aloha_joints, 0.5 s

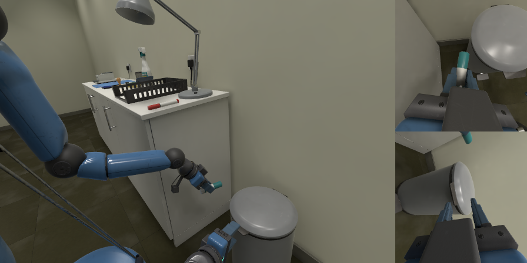R joints -17 -8 60 1 21 -85, 488 -95 394, 92 27 -30, 31 -1 95, 46. L joints -14 3 77 -3 -46 -2, 558 107 418, 56 -9 -82, -27 -96 -7, 23. Torso joints 388. Camera 189 -398 933, 52 77 -38, 80 -59 -10
[-0.243, 0.056, 1.347, -0.060, -0.804, -0.029, 0.25, -0.291, -0.139, 1.041, 0.016, 0.365, -1.487, 0.49, 0.388]

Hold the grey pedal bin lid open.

[-0.243, 0.056, 1.344, -0.060, -0.802, -0.029, 0.00, -0.293, -0.072, 0.925, 0.018, 0.415, -1.489, 0.49, 0.388]
